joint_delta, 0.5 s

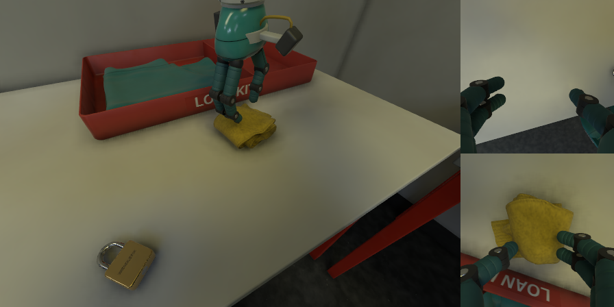R joints 103 68 -116 117 86 -58 -33, 389 -268 869, 3 -10 -99, -17 98 -10, 46, tips 0 -32 146, 12 32 147, -12 31 147. L joints 60 64 -38 118 82 -97 119, 425 219 987, 15 -10 -98, -52 -85 1, 78, tips 0 48 146, 12 -47 147, -12 -47 147. Torso joints 487. Base. Head -40 45. Camera 170 -53 1046, 54 -46 -71, -64 -77 0

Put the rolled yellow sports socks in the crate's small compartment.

R519416485505468463630504t500498500i500501500m500502500 L502502502503501499502501t500500500i500500500m500500500 T499 B500500500
